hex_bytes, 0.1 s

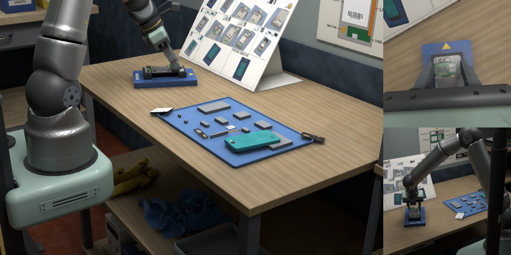R -49 471 1496, 50 87 7, 13 1 -99, 49. Camera 531, 0 42 91, 100 0 0

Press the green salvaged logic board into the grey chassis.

7FC8018128008008009B7
